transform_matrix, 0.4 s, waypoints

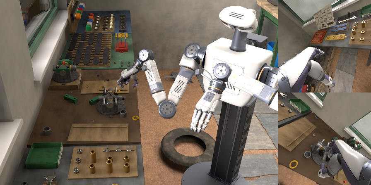R 315 -497 169, 0 -1 -100, 71 -71 1, 29, tips 16 16 107, 17 77 108, 6 44 74, -10 41 66, -21 39 60. L 475 73 302, 0 0 -100, -100 0 0, 96, tips 15 12 123, 21 -106 124, 4 -106 125, -13 -107 122, -28 -104 102. Base. Camera 1435 559 1085, -64 -56 -52, -66 75 1
right matrix: 0.706 0.709 0.003 0.315 0.709 -0.706 -0.007 -0.497 -0.003 0.006 -1.000 0.169; gripper: 0.029; thumb: 0.016 0.016 0.107; index: 0.017 0.077 0.108; middle: 0.006 0.044 0.074; ring: -0.010 0.041 0.066; little: -0.021 0.039 0.060
left matrix: 0.000 -1.000 0.000 0.475 -1.000 0.000 0.000 0.073 0.000 0.000 -1.000 0.302; gripper: 0.096; thumb: 0.015 0.012 0.123; index: 0.021 -0.106 0.124; middle: 0.004 -0.106 0.125; ring: -0.013 -0.107 0.122; little: -0.028 -0.104 0.102
base: 0.000 0.000 0.000

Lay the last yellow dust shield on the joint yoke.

right matrix: 0.322 0.947 0.003 0.329 0.947 -0.322 -0.002 -0.454 -0.001 0.003 -1.000 0.123; thumb: 0.016 0.017 0.107; index: 0.017 0.076 0.108; little: -0.021 0.039 0.059
left matrix: 0.001 -1.000 -0.001 0.476 -1.000 -0.001 -0.001 0.073 0.001 0.001 -1.000 0.302
